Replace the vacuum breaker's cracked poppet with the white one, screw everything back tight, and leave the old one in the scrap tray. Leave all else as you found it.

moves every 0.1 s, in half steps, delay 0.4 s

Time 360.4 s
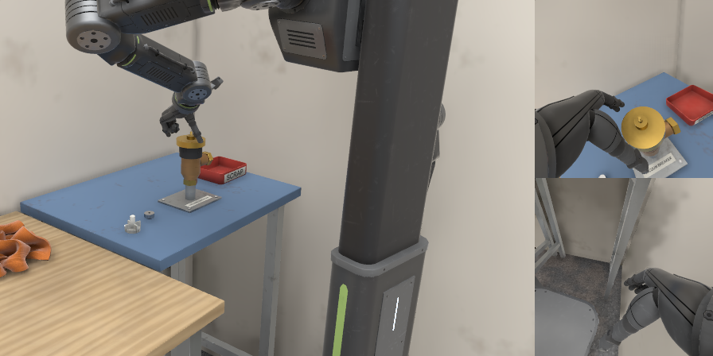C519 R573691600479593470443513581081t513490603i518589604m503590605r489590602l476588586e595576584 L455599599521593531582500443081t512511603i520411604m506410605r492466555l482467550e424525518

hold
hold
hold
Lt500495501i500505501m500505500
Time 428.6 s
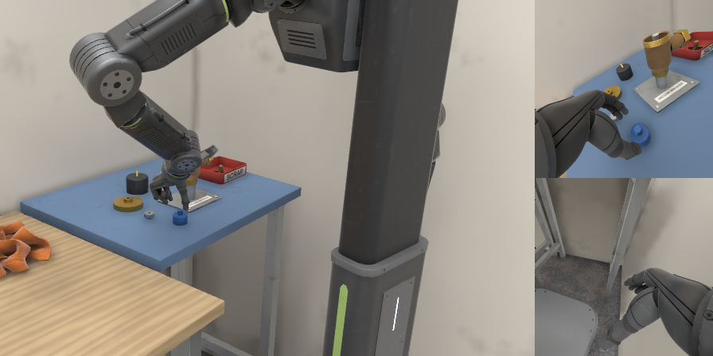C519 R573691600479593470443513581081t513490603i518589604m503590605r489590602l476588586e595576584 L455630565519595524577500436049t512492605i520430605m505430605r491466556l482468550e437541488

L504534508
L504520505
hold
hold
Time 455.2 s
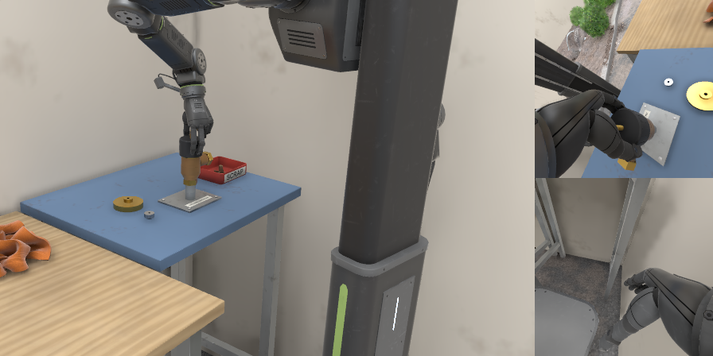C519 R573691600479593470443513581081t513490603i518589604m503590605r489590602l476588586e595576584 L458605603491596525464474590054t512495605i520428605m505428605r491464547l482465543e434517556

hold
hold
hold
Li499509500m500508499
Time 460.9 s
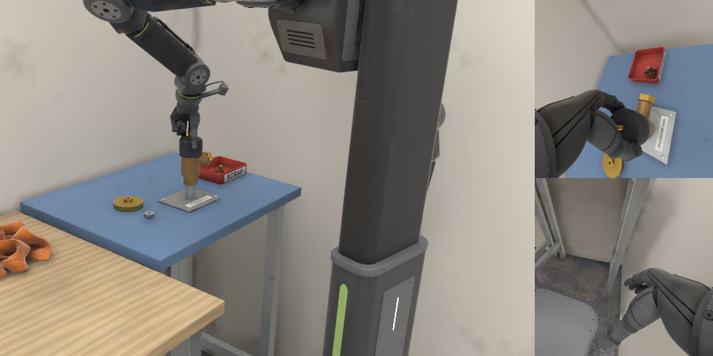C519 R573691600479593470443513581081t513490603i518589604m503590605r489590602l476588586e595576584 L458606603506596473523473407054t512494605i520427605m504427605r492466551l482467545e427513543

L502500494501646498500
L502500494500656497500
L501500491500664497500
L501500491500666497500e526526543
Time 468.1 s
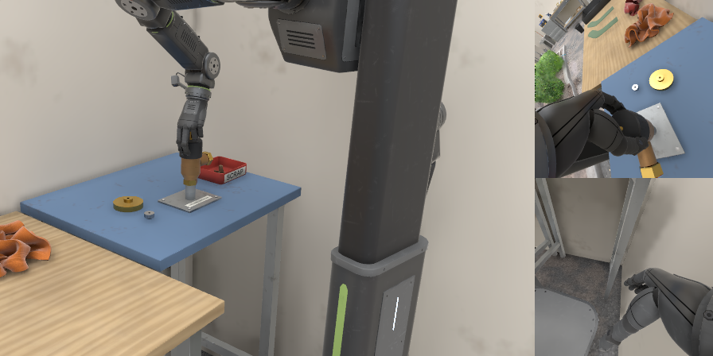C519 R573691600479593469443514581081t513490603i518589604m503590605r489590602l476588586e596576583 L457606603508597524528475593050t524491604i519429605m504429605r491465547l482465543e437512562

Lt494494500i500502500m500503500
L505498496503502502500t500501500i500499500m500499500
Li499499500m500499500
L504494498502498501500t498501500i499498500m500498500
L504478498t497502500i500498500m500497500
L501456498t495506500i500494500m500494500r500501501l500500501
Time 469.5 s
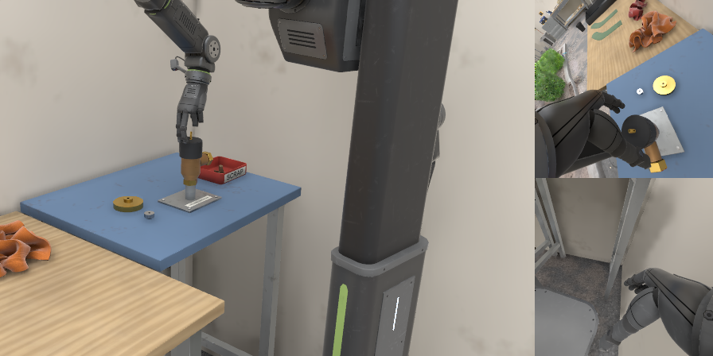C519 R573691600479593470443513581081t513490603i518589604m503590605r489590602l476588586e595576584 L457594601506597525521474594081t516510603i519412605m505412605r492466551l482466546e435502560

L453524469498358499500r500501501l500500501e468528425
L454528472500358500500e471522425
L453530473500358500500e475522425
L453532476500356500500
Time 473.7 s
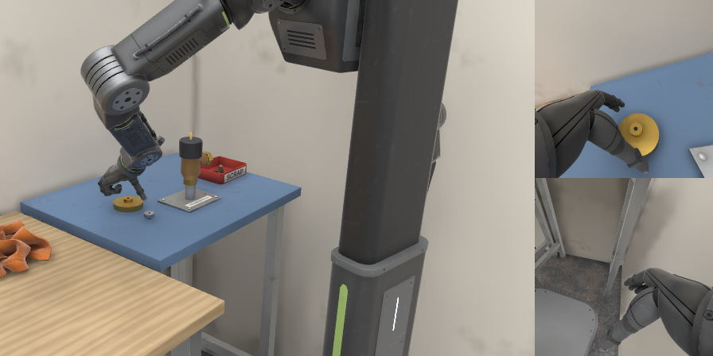C519 R573691600479593470443513581081t513490603i518589604m503590605r489590602l476588586e596576584 L420635585512592537596500470081t513511603i520411604m505411605r492466555l482467550e437549503

L500502500
hold
hold
Lt500495501i500508501m500505500
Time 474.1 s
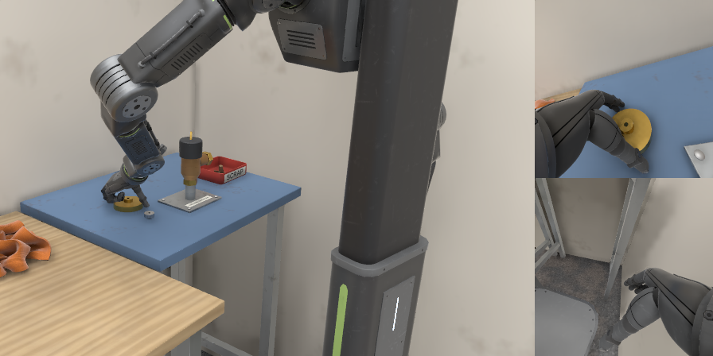C519 R573691600479593470443513581081t513490603i518589604m503590605r489590602l476588586e596576584 L421641588512592537596500470081t513511603i520411604m505411605r492466555l482467550e440553507

hold
Lt500495501i500507501m500506500
Lt500494500i500505500m500506500
Lt500494500i500505500m500506500
Lt500497500i499500500m500506500
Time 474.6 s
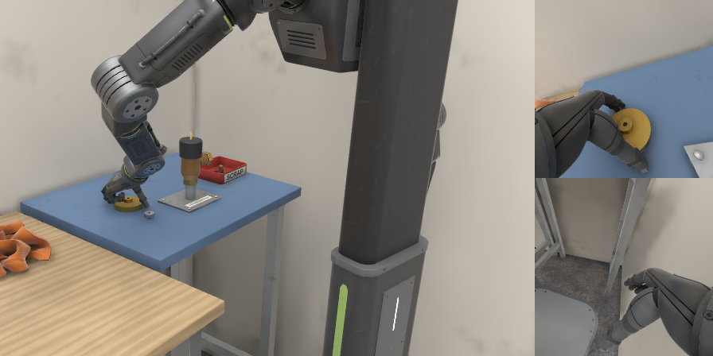C519 R573691600479593470443513581081t513490603i518589604m503590605r489590602l476588586e596576584 L421641588512592537596500471081t513508604i520416605m505412605r492466555l482467550e440553507

Lt500501500m500506500
Lt500499500i500501500m500501500
Lt500491501i500505500m500502500
Lt500484501i500507500m500504500r500500498l500500498
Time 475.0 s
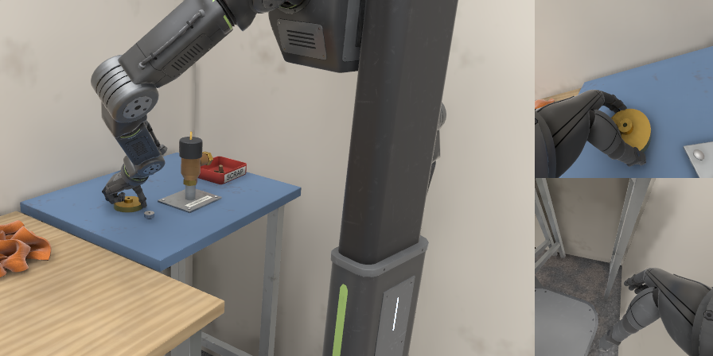C519 R573691600479593470443513581081t513490603i518589604m503590605r489590602l476588586e596576584 L421641588512592537596500471071t513503604i520421605m505419605r492466555l482467550e440553507

Lt501482501i499508501m500507501
Lr500500497l501500498
L498492499i499509501m500508500l501500498
L498480499r500500498
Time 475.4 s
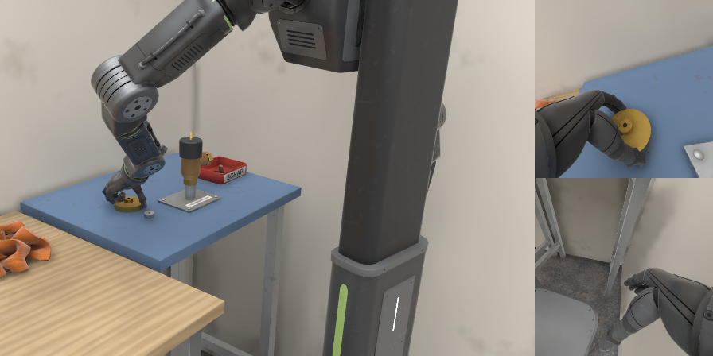C519 R573691600479593470443513581081t513490603i518589604m503590605r489590602l476588586e596576584 L421641588512592537596500471069t512503604i520421605m505420605r492466555l482467550e440553507

L498468499r500500498l500500498
L498464499
L498468499r500500498l500500498e486480492
Le490486497
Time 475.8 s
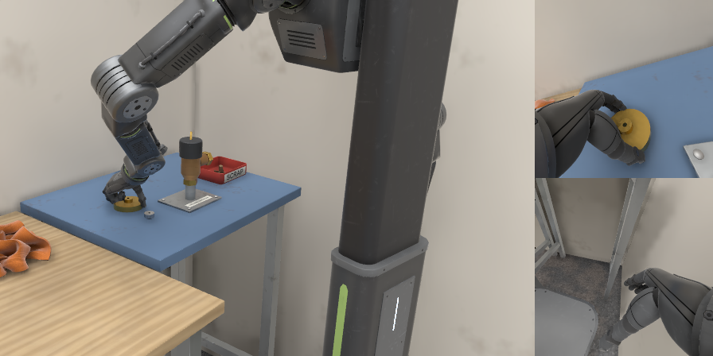C519 R573691600479593470443513581081t513490603i518589604m503590605r489590602l476588586e596576584 L421640587512592537596500471068t512501604i520421605m505420605r492467552l483467547e440553507

Lr500499498l500499498
hold
hold
hold
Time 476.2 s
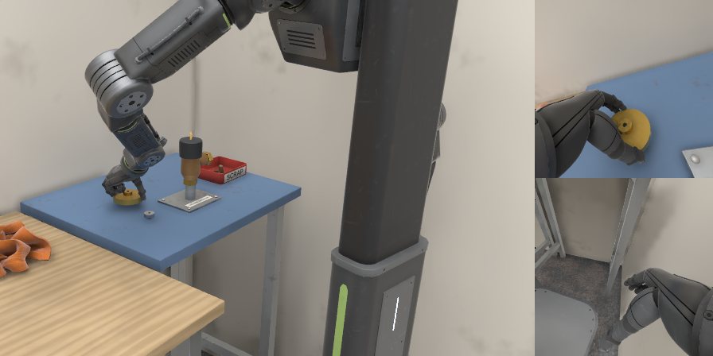C519 R573691600479593470443513581081t513490603i518589604m503590605r489590602l476588586e595576584 L421635587512592537596500471068t513501604i520421605m505420605r492467550l482467545e438550505

L500478500r500499499l500499499
L503454502
L513416507500506500500
L526386512500512500500e467440471
L544364517500518500500r499499499e464434474
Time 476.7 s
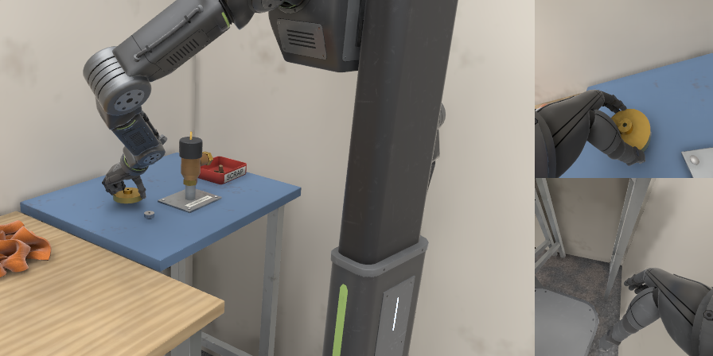C519 R573691600479593470443513581081t513490603i518589604m503590605r489590602l476588586e595576584 L421635587512592537596500471068t513501604i520421605m505420605r492466548l482466544e437549505

L560356526500522500500e465434480
L577356531500524500500e471444492
L590362535498526499500
L603372542498526499500
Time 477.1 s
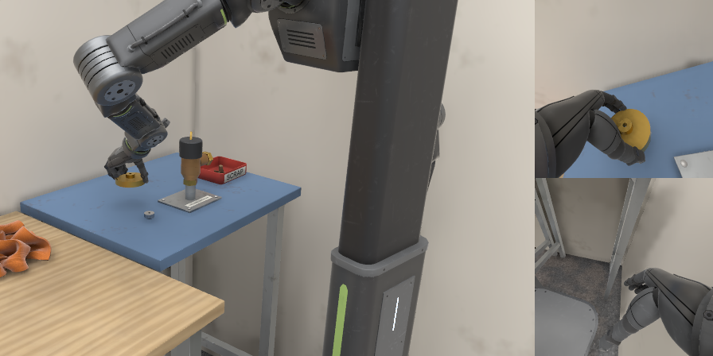C519 R573691600479593470443513581081t513490603i518589604m503590605r489590602l476588586e595576584 L423622589513592537595500468068t513501604i520421605m505420605r492465548l482465543e434544501

L612388546498526499500
L614416547500524500500
L606448544500520500500e500516564
L584494534500514500500e507528555
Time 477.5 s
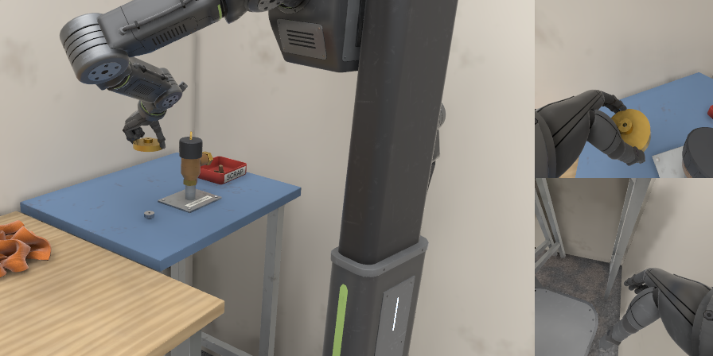C519 R573691600479593470443513581081t513490603i518589604m503590605r489590602l476588586e595576584 L435600594517592535590500456068t513501604i520421605m505420605r491464547l482465543e430535499

L560532523e513534544
L535550513e516532526
L515550506
L504536501500502500500
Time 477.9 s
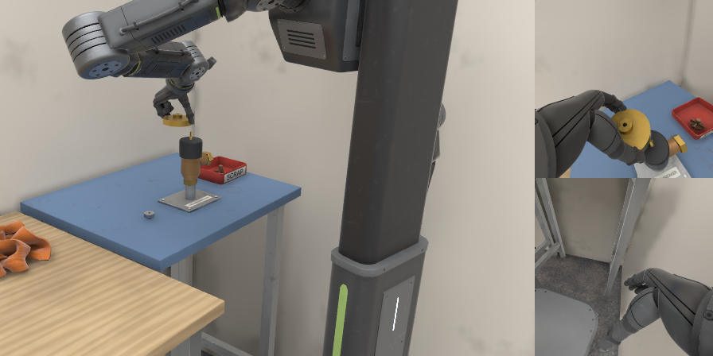C519 R573691600479593470443513581081t513490603i518589604m503590605r489590602l476588586e595576584 L452587601520592532584500446068t513501604i520421605m505420605r491464547l482465543e428534506

hold
hold
hold
hold
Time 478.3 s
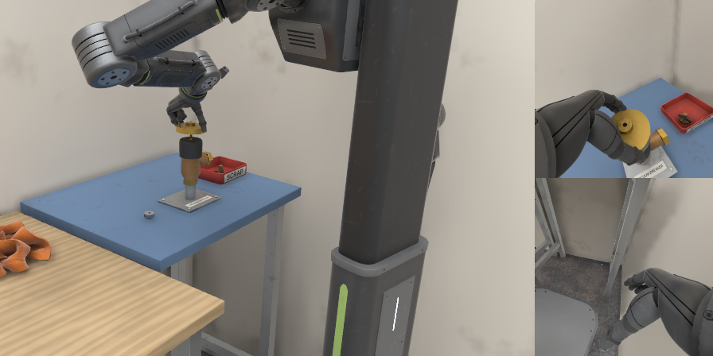C519 R573691600479593470443513581081t513490603i518589604m503590605r489590602l476588586e595576584 L458594603521592532583500444068t513501604i520421605m505420605r491464547l482465543e430539512

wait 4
L498498496
hold
hold
L498500499
hold
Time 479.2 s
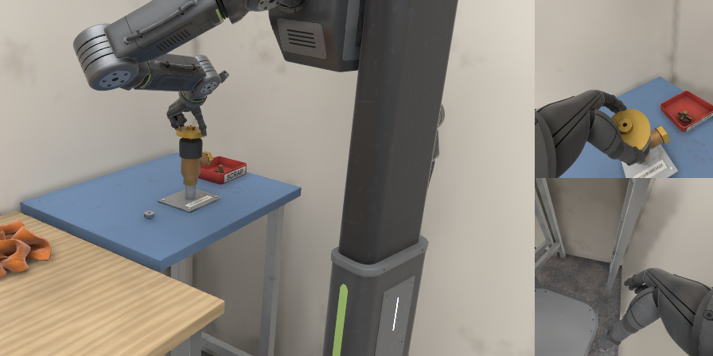C519 R573691600479593470443513581081t513490603i518589604m503590605r489590602l476588586e595576584 L458596603521593531583500444068t513501604i520421605m505420605r491464547l482465543e431540512

hold
L500500500503500500500
L500504500504500498500
L500514500
L500526500
L501534498
L500536497
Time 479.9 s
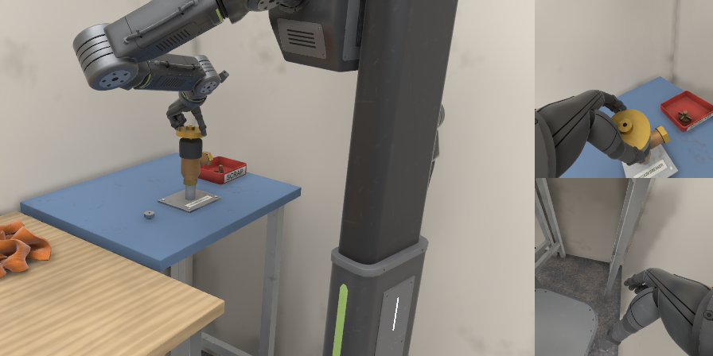C519 R573691600479593470443513581081t513490603i518589604m503590605r489590602l476588586e595576584 L458596603521592532583500444068t513501604i520421605m505420605r491464547l482465543e431540511

L500528497
hold
hold
hold
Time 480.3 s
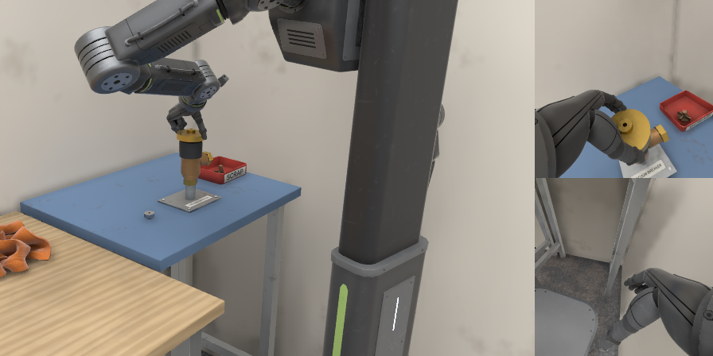C519 R573691600479593470443513581081t513490603i518589604m503590605r489590602l476588586e595576584 L458599603522592533583500444068t513501604i520421605m505420605r491464547l482465543e432542511

hold
Lt500492501i499505501m500504500
L498502499501498498500t499500500i499500500m500500501
L498500499501496498500t500501500i500499500m500499500
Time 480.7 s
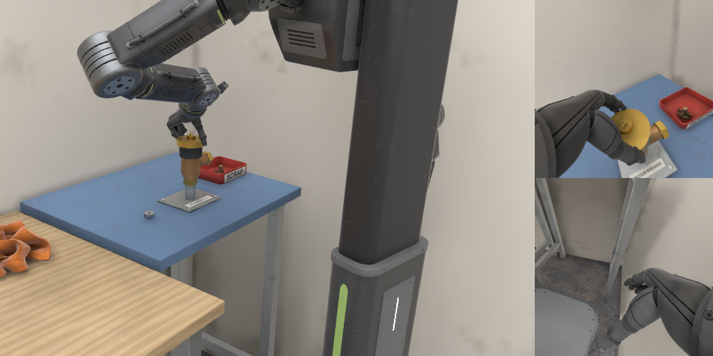C519 R573691600479593470443513581081t513490603i518589604m503590605r489590602l476588586e595576584 L458602603522592533583501444068t513501604i520421605m505420605r491464547l482465543e433543511

L498496499t500501500i500498500m500498500
L498480499t500502500i500498500m500498500
L495464496500498500500t500502500i500498500m500497500
L484464481496498502500t500506500i500495500m500495500r500500502l500501503e485474487
L471478462493498503500i500495500r500501503e484468471
L451514438484496506500t500503500r500502506l500502505e486470458
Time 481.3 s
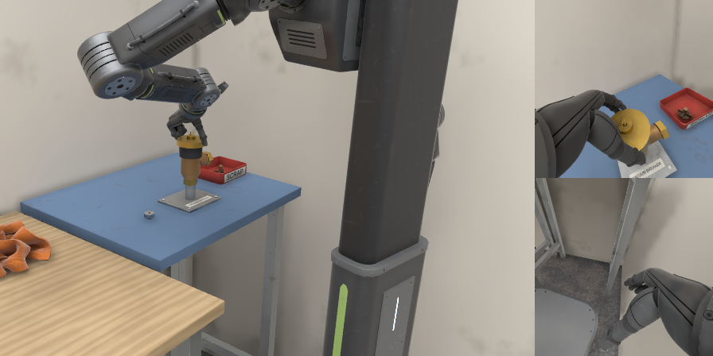C519 R573691600479593470443513581081t513490603i518589604m503590605r489590602l476588586e595576584 L458602603522592534583500445072t512503604i520419605m505418605r491464547l482465543e433543511

L438548418476494510500e493478455
L431580408466490513500r500500503l500500502e498488462
L429600404462490515500r500500502l501500501e503498472
L432612409461490514500l501500501e508510486
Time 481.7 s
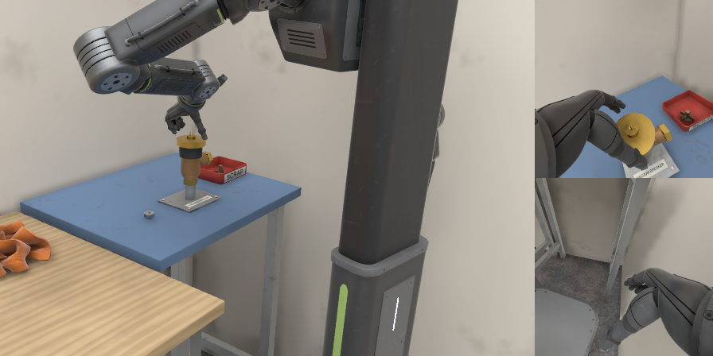C519 R573691600479593470443513581081t513490603i518589604m503590605r489590602l476588586e595576584 L457597601521592533584500446081t512509604i520414605m505414605r491465549l481466545e431540509

L438618416461490514500r500500502e511518498
L447614430466490513500l500500501e514526508
L458606442473492510500l500500501e515530513
L474584461483496507500
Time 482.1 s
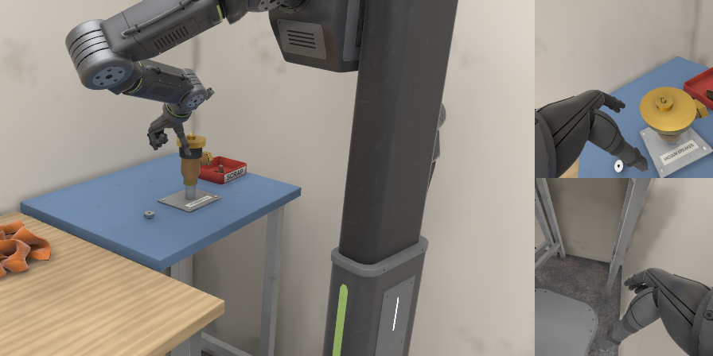C519 R573691600479593470443513581081t513490603i518589604m503590605r489590602l476588586e595576584 L447607588515597520586497449081t512509604i520413605m505413605r491466553l481467548e431538503

L484564474
L494538488
L496520495497500500500
hold
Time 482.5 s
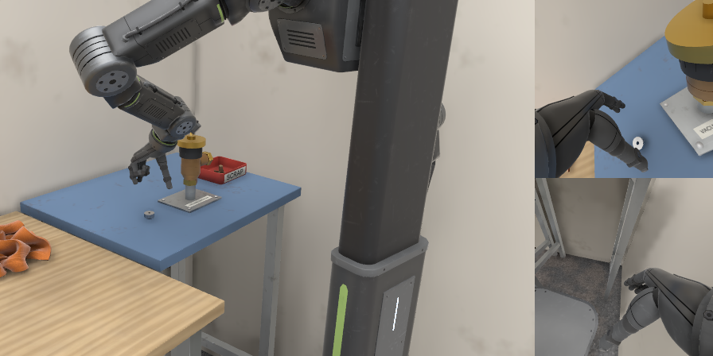C519 R573691600479593470443513581081t513490603i518589604m503590605r489590602l476588586e595576584 L438625576508600502589494454081t512509604i520413605m505413605r491466555l482467550e432541503

hold
hold
hold
L500506500t500492501i500505500m500505500
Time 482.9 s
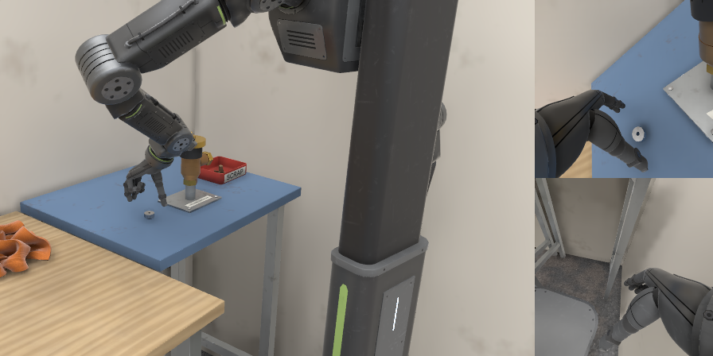C519 R573691600479593470443513581081t513490603i518589604m503590605r489590602l476588586e596576584 L436633572506600497589493455081t512509604i520413605m505413605r491466555l482467550e434544504

L501512498t500486501i500510500m500511500
L504518498500498500500t500487501i500509500m500512500
L504520498t500490500i500506499m500512500
L503520500t500491500i500507499m500512500
L501520498t500490500i500509500m500511500
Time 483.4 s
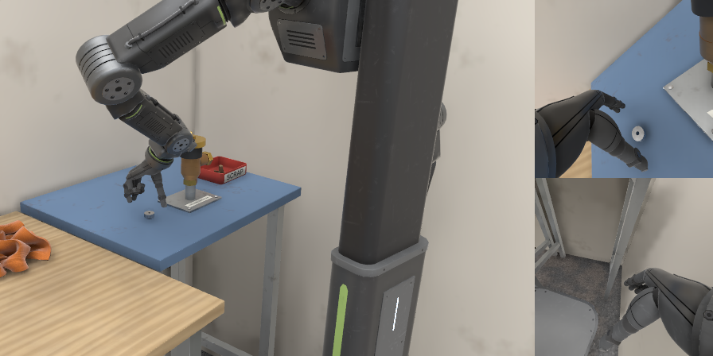C519 R573691600479593470443513581081t513490603i518589604m503590605r489590602l476588586e596576584 L436633572506600497589493455080t512507604i520415606m505414605r491466555l482467550e434544504

L501522498t500497500i500510500m500505500
L501522498t500498500i500504500m500503500
L501520498t500498500i500504500
L498518499t500497499i500502499m500503499
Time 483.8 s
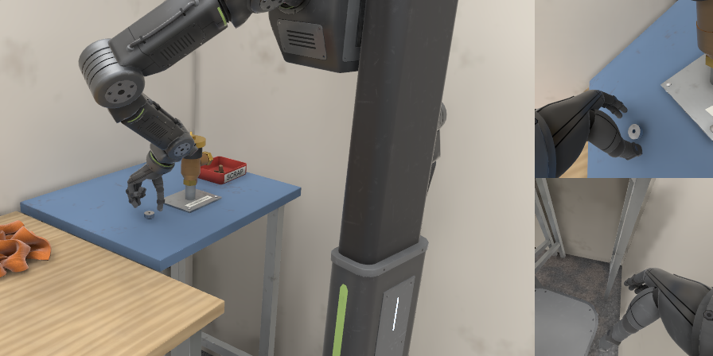C519 R573691600479593470443513581081t513490603i518589604m503590605r489590602l476588586e596576584 L437636572506600497590493456052t512492605i520426606m505430606r491466555l482467550e435546505

L498514499t500499500i500502500m500501500
Lt500499500
hold
hold
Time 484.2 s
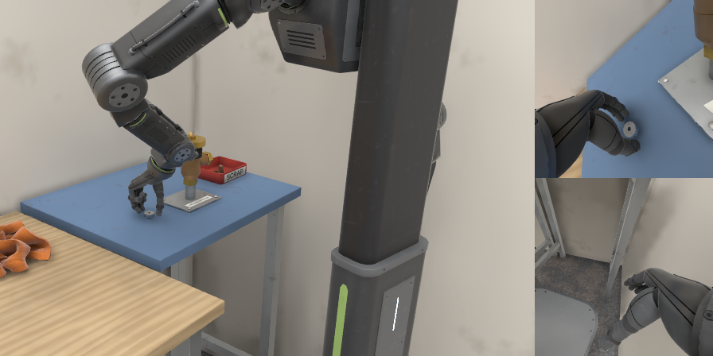C519 R573691600479593470443513581081t513490603i518589604m503590605r489590602l476588586e596576584 L437639572506600497590493456039t512487605i520435606m505436606r491466555l482467550e436548506

hold
hold
Lt500496500i500504500m500503500
Lt500494500i500506500m500505500
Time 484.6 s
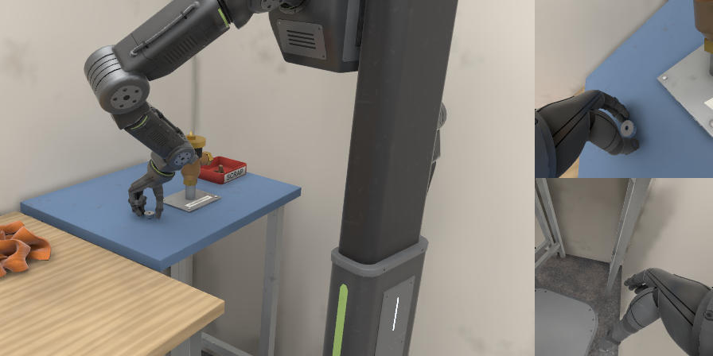C519 R573691600479593470443513581081t513490603i518589604m503590605r489590602l476588586e596576584 L437641572506600497590493456036t512485605i520437606m505437605r491466555l482467550e437549506

Li500506500m500505500
Lt500494500i500506500m500506500
Lt500495500i500506500m500506500
Lt500495500i500506500m500506500
Lt500499500i500503500m500506500
Lt501493498i500503499m500502499
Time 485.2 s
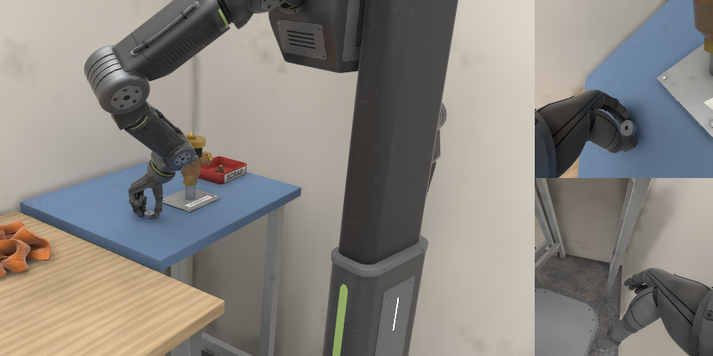C519 R573691600479593470443513581081t513490603i518589604m503590605r489590602l476588586e596576584 L437641572506600497590493456026t513480605i520442606m505441605r491466555l482467550e437549506

Lt501486496i499505498m500504498r500500498l501500498
Lt502481494i499507497m500505496
L498498499t501484495i499508497m500507496r500500498
L498486499t501484495i499509497m499508496r500500498l501500498
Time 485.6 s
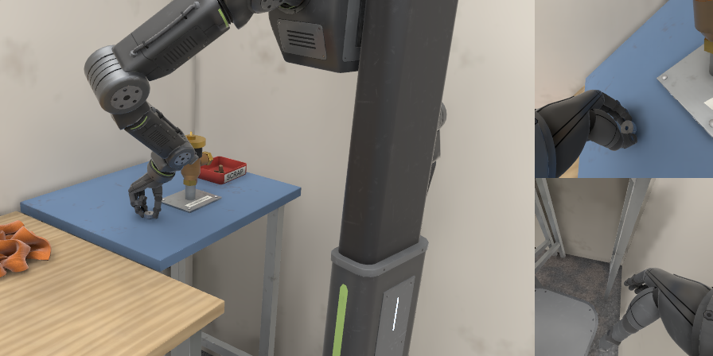C519 R573691600479593470443513581081t513490603i518589604m503590605r489590602l476588586e596576584 L437641572506600497590493456019t512478605i520447606m505447606r491466555l482467550e437549506

L498472499m499508497r500500498
L498464499r500500498l500500498
L500466500e487478493
L500476500r500500498l500500498
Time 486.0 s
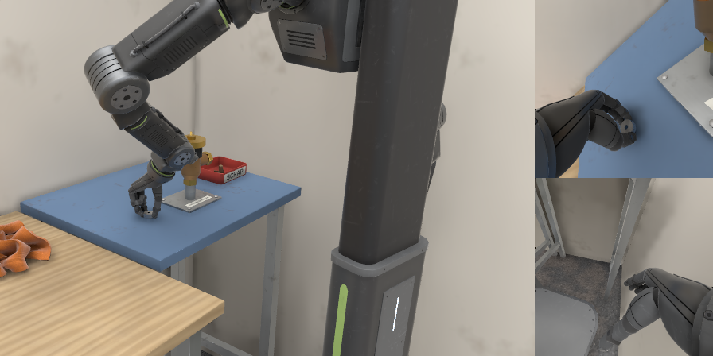C519 R573691600479593470443513581081t513490603i518589604m503590605r489590602l476588586e596576584 L437641572506600497590493456017t513476604i520447605m506446605r491466553l482467548e437549506

hold
hold
L498498499t502484495r500499498l500499499
hold
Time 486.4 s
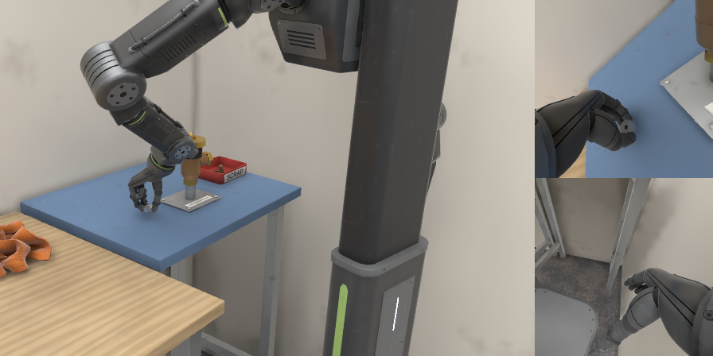C519 R573691600479593470443513581081t513490603i518589604m503590605r489590602l476588586e596576584 L437636572506600497590493456016t512476604i521447605m505446605r492466551l482467546e435547505

hold
L499480502
L502454504500496500500i498509497r500499499l500499499
L508416513500488500500
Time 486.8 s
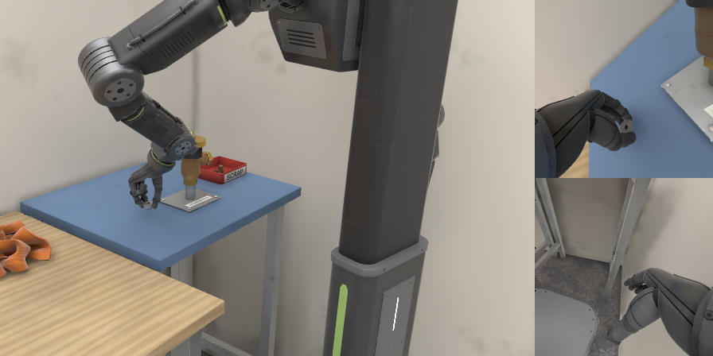C519 R573691600479593470443513581081t513490603i518589604m503590605r489590602l476588586e595576584 L437635572506600497590493456016t512476604i521447605m505446605r492466549l482467544e435545505

L515390523500480500500
L517394527500478500500e482476512
L521412530500480500500e483478527
L524432532501482498500e465446566
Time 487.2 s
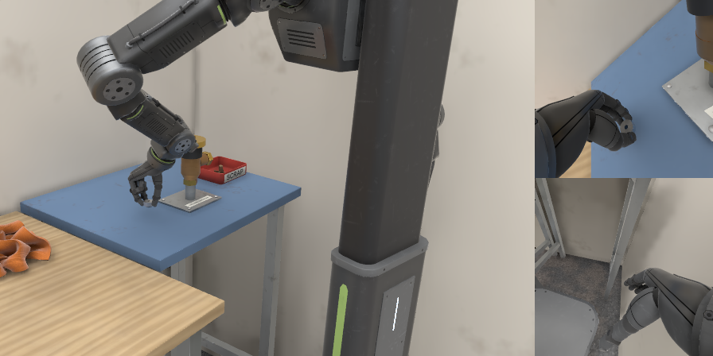C519 R573691600479593470443513581081t513490603i518589604m503590605r489590602l476588586e595576584 L437632572506600497590493457016t513476604i520447605m505446605r492465548l482466544e434544504

L521442530501484498500e452408601
L516446526500484500500e451384620
L520436534498480499500e462360648
L530414554497472500500e489342679
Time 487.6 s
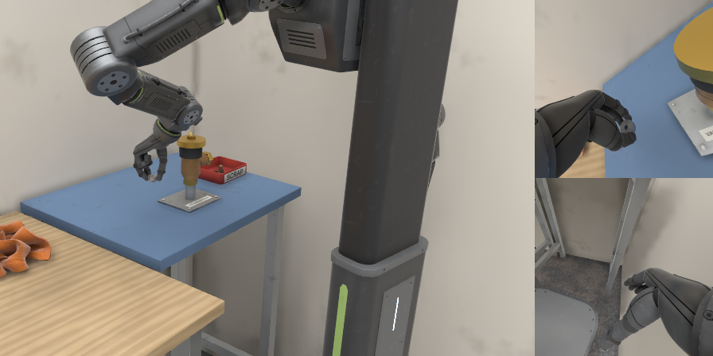C519 R573691600479593470443513581081t513490603i518589604m503590605r489590602l476588586e595576584 L440617576506600498594493466016t513476604i520447605m505446605r492464548l482465543e432540505

L543400573497464500500e519334696
L554396589496460502500e551346689
L559416592496464502500e572374670
L557448588496472502500e581412644
